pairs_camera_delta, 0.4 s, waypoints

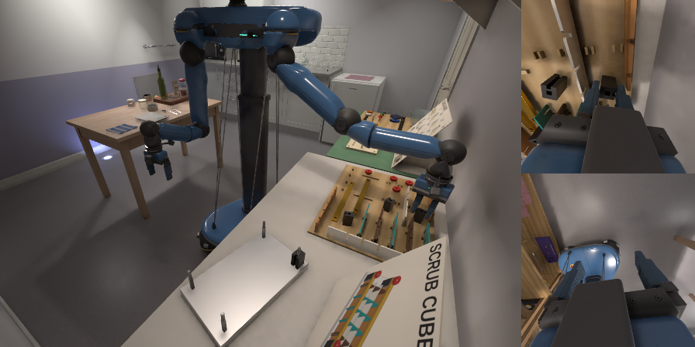R -467 5 1121, -1 85 52, -91 -23 34, 94. L 543 129 810, -1 85 53, 69 39 -61, 31. Base. Camera 1400, 1 -85 -53

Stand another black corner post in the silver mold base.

R: position x=+0 y=+0 z=+0 | L: position x=+0 y=+0 z=+0 rotation rx=+0.3 ry=+0.6 rz=+0.5 grip=-31 | base forward=+0 left=+0 turn_left=-0.1
